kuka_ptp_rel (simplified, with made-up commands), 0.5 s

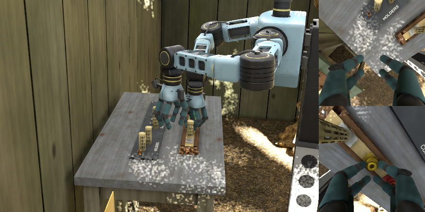R joints 80 0 -107 93 -101 74 -54, 339 81 53, 0 -1 -100, 86 -50 0, 22, tips 18 -19 131, 19 20 131, -19 10 128, -19 -11 128. L joints 89 96 -92 127 -92 87 -88, 348 379 179, 0 0 -100, -49 -87 0, 34, tips 19 25 131, 19 -25 131, -19 -25 131, -19 25 131. Torso joints 789. Base. Camera -30 1675 734, 29 -89 -35, -95 -31 1

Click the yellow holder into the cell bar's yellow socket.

R: PTP_REL {A1 -0.24, A2 -0.26, A3 -0.18, A4 -0.45, A5 -0.14, A6 -0.20, A7 -0.10}
R: GRIP(7.2)
R: SET_thumb({thumb_x 0.0, thumb_y -1.6, thumb_z 0.9})
R: SET_index({index_x 0.0, index_y 2.4, index_z 1.3})
L: GRIP(34.2)
